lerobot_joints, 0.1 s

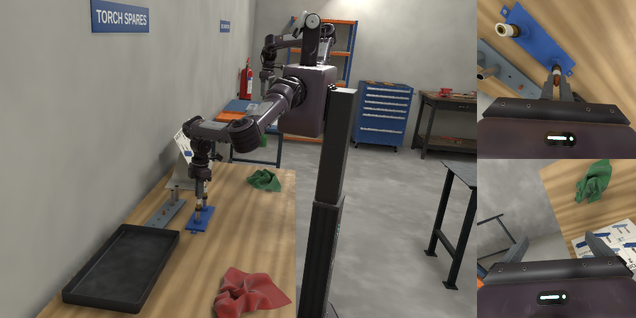R joints 4 135 -7 109 -70 41 112, 376 -457 445, 0 0 -100, 0 100 0, 110. L joints 10 71 -27 114 -83 -24 173, 348 347 138, 0 0 -100, -82 58 0, 11. Torso joints 878. Base. Camera -324 1616 775, 36 -88 -32, -92 -39 7
{"right_j1.pos": 4.0, "right_j2.pos": 135.0, "right_j3.pos": -7.3, "right_j4.pos": 109.1, "right_j5.pos": -70.5, "right_j6.pos": 41.3, "right_j7.pos": 112.0, "right_grip.pos": 100, "left_j1.pos": 9.9, "left_j2.pos": 70.7, "left_j3.pos": -26.6, "left_j4.pos": 113.8, "left_j5.pos": -82.7, "left_j6.pos": -24.0, "left_j7.pos": 172.9, "left_grip.pos": 10, "t1.pos": 878.2, "forward.pos": 0.0, "left.pos": 0.0, "turn_left.pos": 0.0}

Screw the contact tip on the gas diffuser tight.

{"right_j1.pos": 4.0, "right_j2.pos": 135.0, "right_j3.pos": -7.3, "right_j4.pos": 109.2, "right_j5.pos": -70.5, "right_j6.pos": 41.3, "right_j7.pos": 112.0, "right_grip.pos": 100, "left_j1.pos": 11.2, "left_j2.pos": 71.7, "left_j3.pos": -28.6, "left_j4.pos": 114.0, "left_j5.pos": -81.7, "left_j6.pos": -23.3, "left_j7.pos": 167.4, "left_grip.pos": 0, "t1.pos": 878.3, "forward.pos": -0.1, "left.pos": 0.0, "turn_left.pos": 0.0}
